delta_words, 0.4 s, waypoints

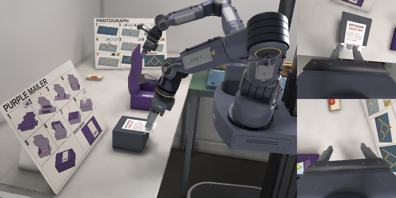R -21 565 1723, -46 89 4, 10 1 99, 92. L 27 558 1025, -32 93 17, 15 -13 98, 41. Base. Camera 677, 2 42 91, 100 -4 0

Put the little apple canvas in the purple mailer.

R left 162 down 26 near 21 tipaway 1 ccw 2 tipleft 10 L right 0 B500500500
